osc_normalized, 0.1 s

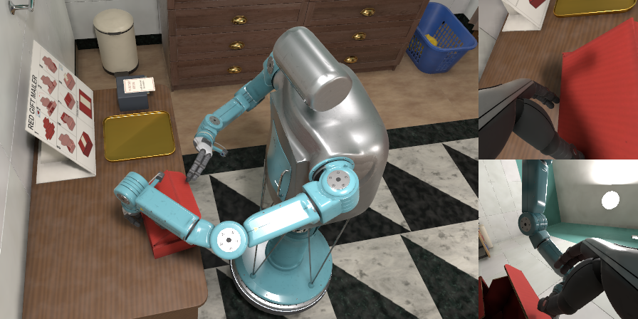R 419 10 175, 60 71 -36, -10 52 85, 57, tips 15 11 125, 21 83 126, 4 83 125. L 556 97 88, -46 25 -85, -64 57 51, 89, tips 15 6 124, 21 -99 126, 4 -99 125. Base. Camera 534 763 1234, -20 -59 -78, -97 22 8

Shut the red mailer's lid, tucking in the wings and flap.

[-0.003, 0.026, -0.012, 0.000, 0.000, 0.000, -0.19, 0.000, 0.000, 0.000, 0.000, 0.000, 0.000, 0.000, 0.000, 0.000, 0.000, 0.000, 0.000, 0.000, 0.000, 0.000, -0.79, 0.004, -0.001, -0.006, 0.000, 0.000, 0.000, 0.000, 0.000, 0.000, 0.000, 0.000, 0.000]
